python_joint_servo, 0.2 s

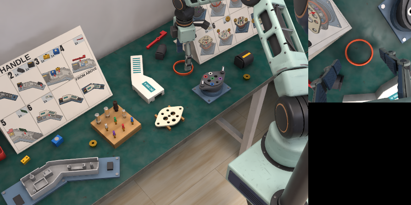R joints 30 64 30 70 -34 55 -61, 631 -146 62, 0 0 -100, -92 40 0, 100. Torso joints 381. Base. Camera -213 609 1116, 53 -37 -76, -62 -79 -4
arm.servo_j([0.529, 1.110, 0.532, 1.222, -0.589, 0.964, -1.063])
arm.gripper.move(0.100)
torso.move(0.381)
base.move(0.000, 0.000, 0.000)

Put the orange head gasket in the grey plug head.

arm.servo_j([0.521, 1.143, 0.518, 1.214, -0.598, 0.934, -1.059])
